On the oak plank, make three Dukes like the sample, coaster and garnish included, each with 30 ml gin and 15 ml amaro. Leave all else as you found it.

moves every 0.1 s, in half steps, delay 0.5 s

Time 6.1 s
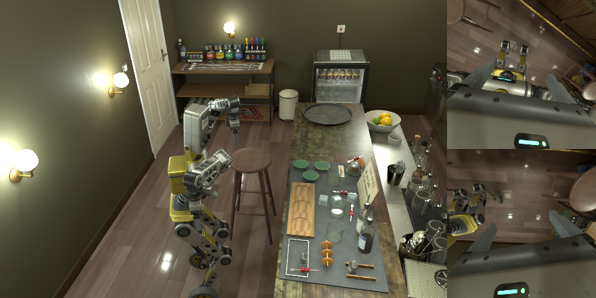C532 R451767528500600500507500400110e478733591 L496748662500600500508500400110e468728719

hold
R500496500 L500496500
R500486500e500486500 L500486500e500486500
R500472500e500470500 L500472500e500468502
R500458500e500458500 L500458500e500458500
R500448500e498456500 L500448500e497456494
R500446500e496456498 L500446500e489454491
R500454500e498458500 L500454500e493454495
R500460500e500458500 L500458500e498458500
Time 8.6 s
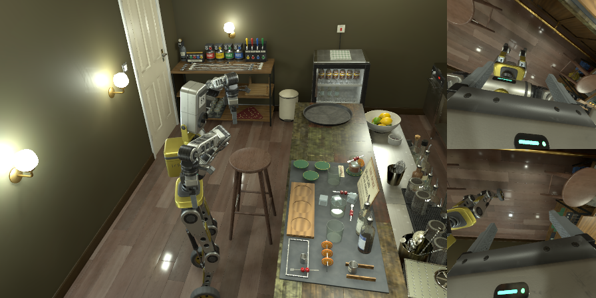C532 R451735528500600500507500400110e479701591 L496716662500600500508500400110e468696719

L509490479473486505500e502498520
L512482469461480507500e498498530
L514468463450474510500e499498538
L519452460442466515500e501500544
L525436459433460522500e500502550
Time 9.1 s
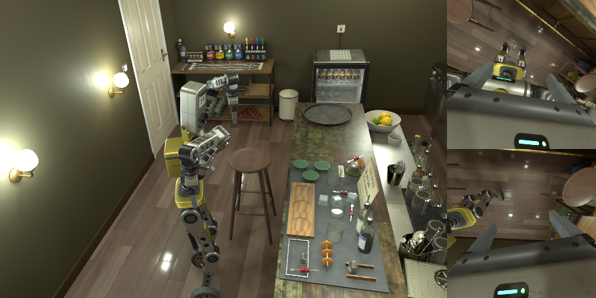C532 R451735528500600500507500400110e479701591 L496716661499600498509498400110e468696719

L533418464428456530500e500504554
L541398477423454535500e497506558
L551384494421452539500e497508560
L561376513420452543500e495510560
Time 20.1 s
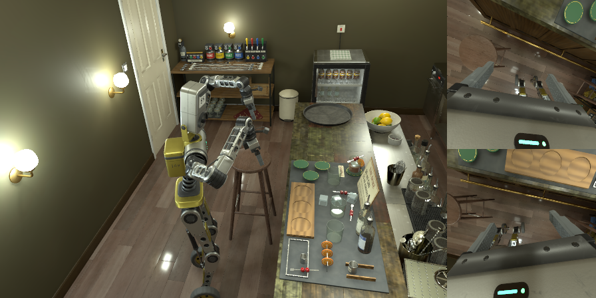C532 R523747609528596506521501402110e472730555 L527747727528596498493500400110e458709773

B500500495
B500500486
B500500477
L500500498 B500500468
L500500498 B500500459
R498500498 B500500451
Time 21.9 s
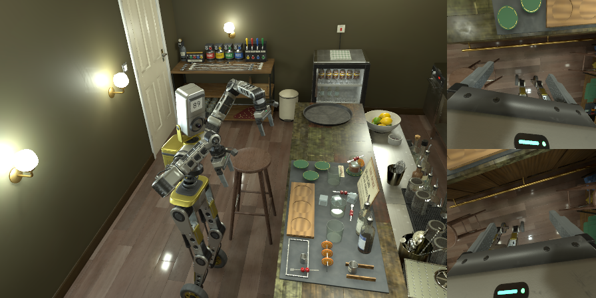C532 R483747571527596493473500404110e417730546 L542747673523596485447500415110e500709748

B500500428
B500500434
B500500440
L502500502 B500500446
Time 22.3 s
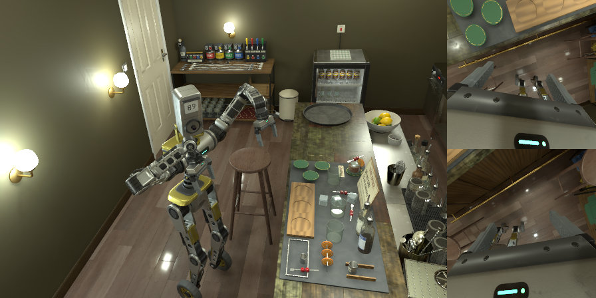C532 R458747560524596486450500413110e387730552 L539747644519596480428500431110e517709728

B500500453
B500500462
B500500471
R502500500 B500500480
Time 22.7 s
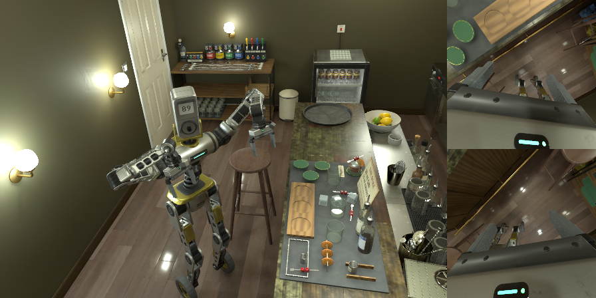C532 R434747556521596482433500426110e362730563 L531747621514596477415500447110e527709707

L502500502500498500500 B500500488
R502500500 B502500496
R502500500 B508500500
B518500501
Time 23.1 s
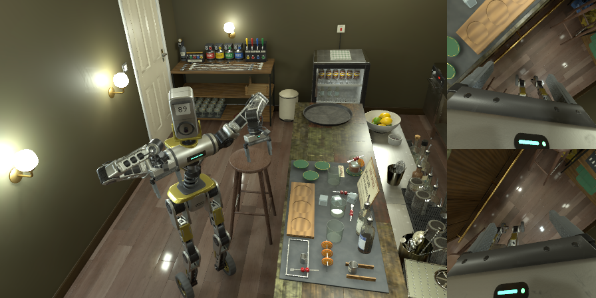C532 R419747556518596479424500435110e348730574 L524747608511596475409500459110e532709692

B528500501
B538500501
B546500501
B553500501
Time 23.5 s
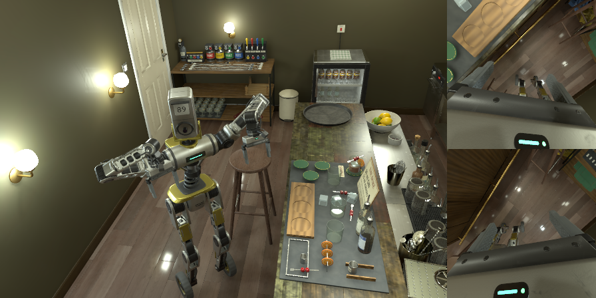C532 R416747556518596478422500437110e344730577 L523747605511596475408500461110e533709688

B559500501
B564500501
B567500501
B569500501
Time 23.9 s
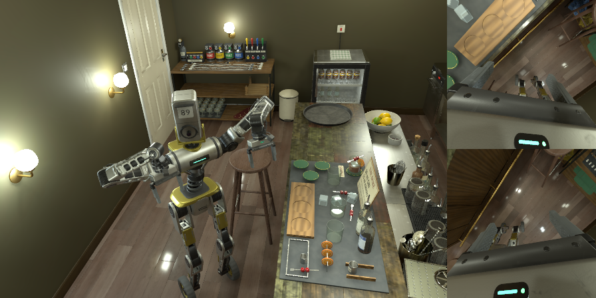C532 R423747545518596478422500437110e350730567 L530747594511596475408500461110e538709679

B569500501
B568500501
B565500502
B560500502
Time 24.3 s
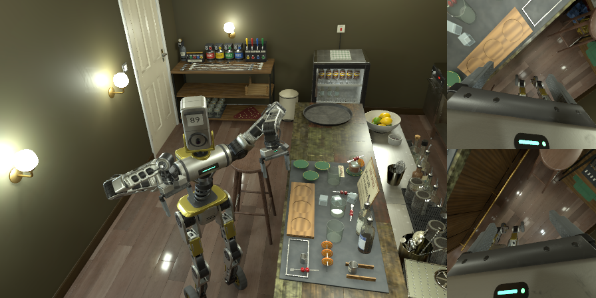C532 R437747522518596479422500437110e363730546 L543747572511596475408500460110e551709658

B555500501
B548500500
B540500501
B531500501
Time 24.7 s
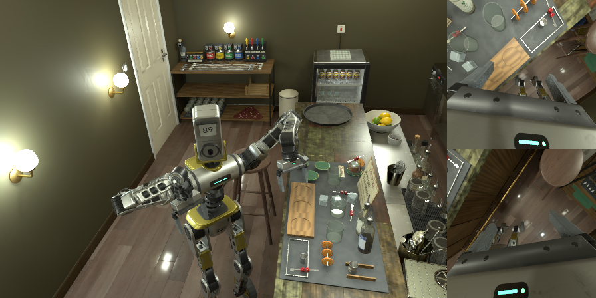C532 R453747497518596479423500437110e379730520 L559747547511596475408500460110e566709633

B521500500
B511500500
L498498504 B503500503
B500500510
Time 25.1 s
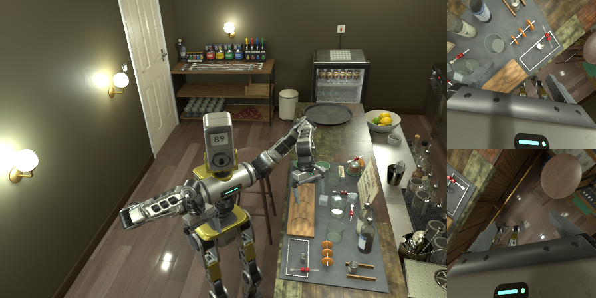C532 R465747477518596479423500436110e392730499 L571747528511596475408500460110e579709613

B499500521
L502500500 B500500533
B500500544
R502500500 L502500502 B501500553
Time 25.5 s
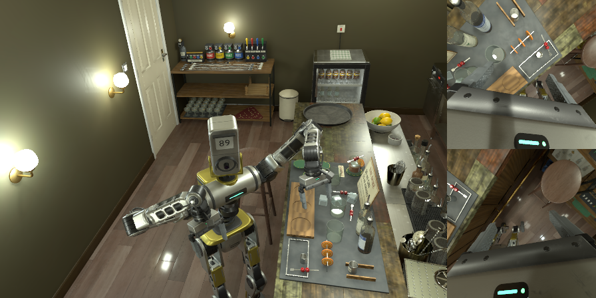C532 R470747470518596479423500436110e397730490 L576747521511596475409500460110e584709604

B501500561
R502500500500498500500 B500500568
R502500500 B500500573
L500500502 B500500577
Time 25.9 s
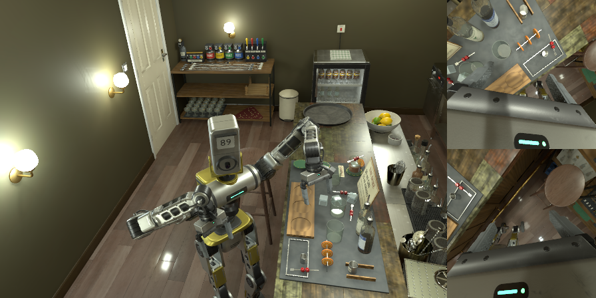C532 R477747471519596480428500431110e403730486 L580747529513596476412500453110e583709611

B500500579
B500500579
B500500578
B500500575
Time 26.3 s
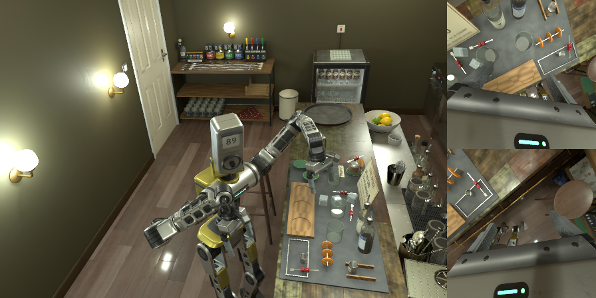C532 R499747472523596484443500418110e422730474 L588747549517596479422500437110e577709629

B500500570
B500500564
B500500557
B500500548
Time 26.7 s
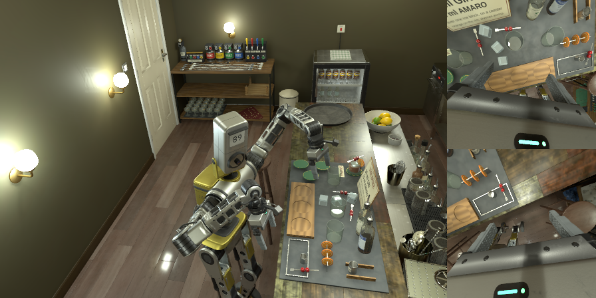C532 R525747481526596490464500407110e449730464 L594747576522596483439500421110e564709651

B500500537
L500500498 B500500526
R498500498 B500500515
R498500498500502500500 L500500496
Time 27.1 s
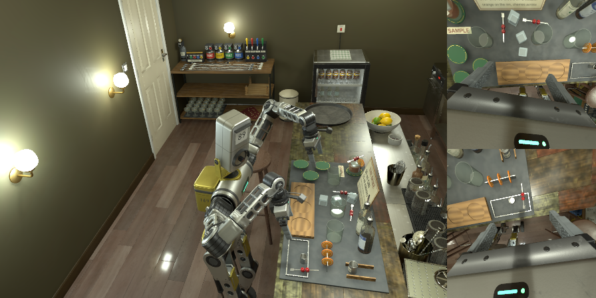C532 R545747492527596495483500401110e475730461 L593747600525596488456500410110e548709667

hold
hold
hold
hold
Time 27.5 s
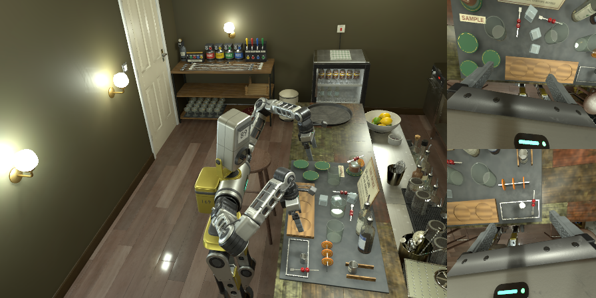C532 R554747500527596498493500400110e490730461 L591747612526596491466500406110e537709675

R491506507502486496500 L502520514502508502500e516524516
R482512514503470494500 L507542529505518507500e530550532
R478514519503462492500 L511562544507526509500e531560540
R480514520505462493500 L514570550507530509500
R476514519505462493500 L512574554509532511500
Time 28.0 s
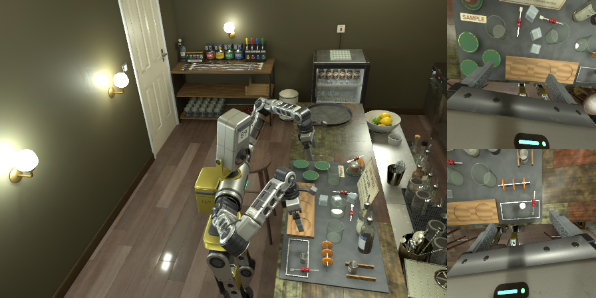C532 R554747500527596498493500400110e491730461 L591747612526596491466500406110e537709675

R476514519505462493500 L512576554509532511500
R476514519505462491500 L513576556509532511500
R476514519503462492500 L513574556509532511500
R476514519503462492500 L514574554511530511500e502534518
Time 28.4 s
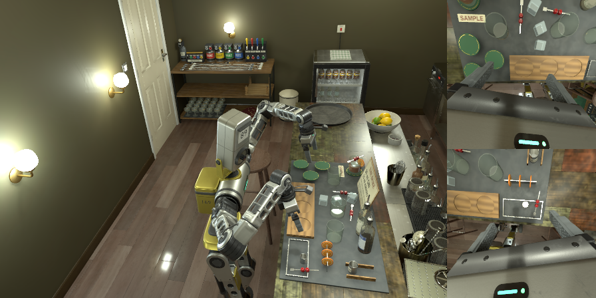C532 R551749502531595505511502401110e487734459 L592754617521597491456501410110e541717681

R476514517505462493500 L512574554509530509500e500530516
R476514517505462493500 L511564546507528507500e502532514
R474514519505462493500 L510550537507522507500e507534511
R474514519505462493500 L507532525505514505500e507526507
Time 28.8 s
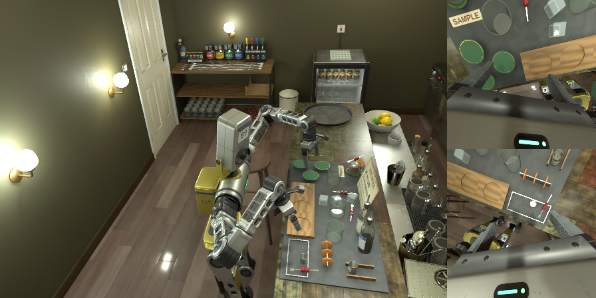C532 R546752506534593517538503408110e483740456 L595771629511599493435502424110e544728688

R476512517503464492500 L502518514502508502500
R480510514503472494500 L501508506
R485508510502480496500 L500504504502502500500
R491506505502488498500
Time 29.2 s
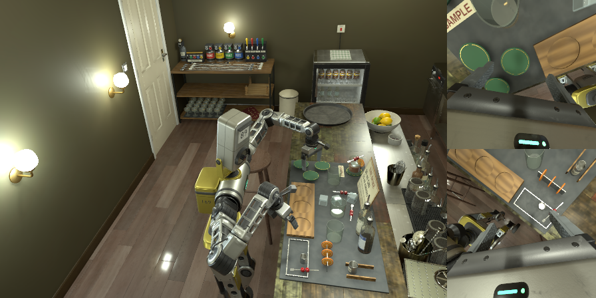C532 R541755510532590529563503422110e478746455 L597786640503600497420501440110e544735692

R496502503500494498500 L500500500500500500500
hold
R500500500500500500500
hold
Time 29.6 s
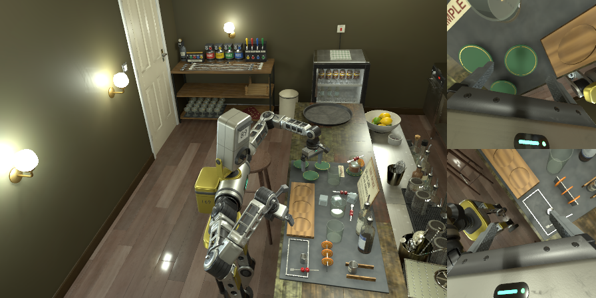C532 R536757514528587540581501441110e474750454 L598791644500600499416500446110e545739693

hold
L500524500
L500550500
L500562502
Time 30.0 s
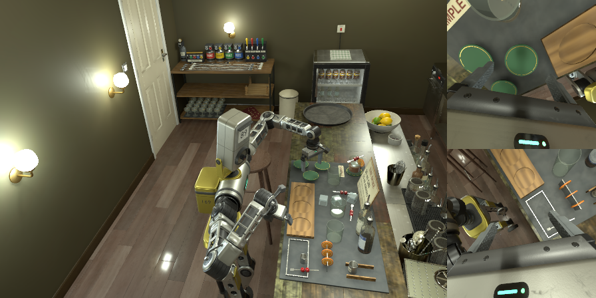C532 R534758515527587542584500446110e474751454 L598791644500600500415500447110e545739693

L500556500
L500542500
L500528500e504514500
L500514500e502514502
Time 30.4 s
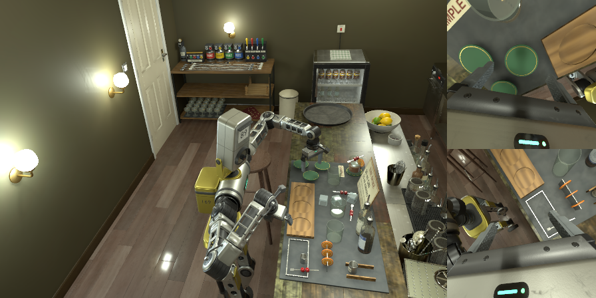C532 R534758515527587542584500446110e473751454 L598793644500600500415500447110e545740693

L500506500
hold
hold
L500500500500500500487
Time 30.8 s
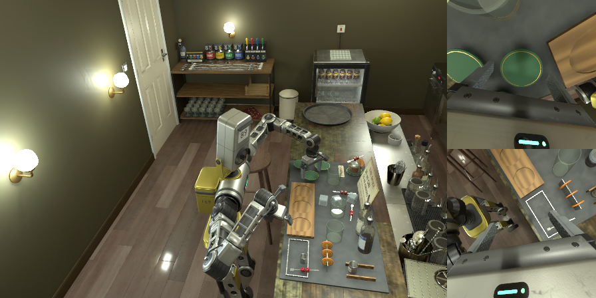C532 R534758515527587542584500446110e473751454 L598804644500600500416500447110e546744694

hold
hold
hold
hold
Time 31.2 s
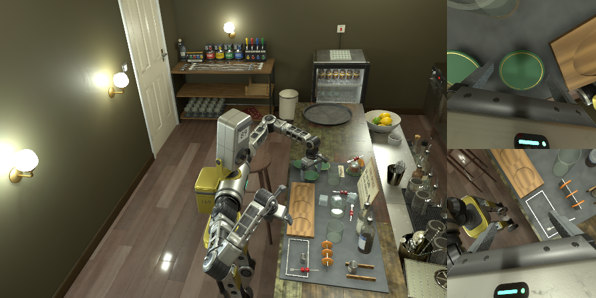C532 R534758515527587542584500446110e474752454 L598806644500600500416500447110e546746694

hold
L500500500500500500495
hold
L500500500500500500495
hold
L500500500500500500495
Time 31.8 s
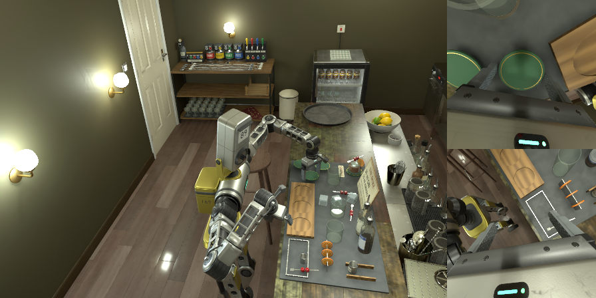C532 R534758515527587542584500446110e474752454 L598806644500600500416500447097e546746694

hold
L500500500500500500495
hold
hold
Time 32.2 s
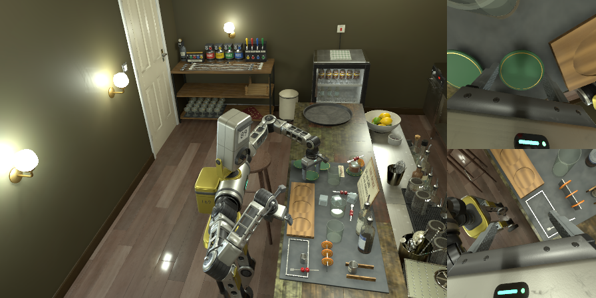C532 R534758515527587542584500446110e474752454 L598806644500600500416500446088e546746694

L498474496
L495452487
L485452458
L471468426
L465484407e531466459
L461494401e534464452
L459498401
L461500401
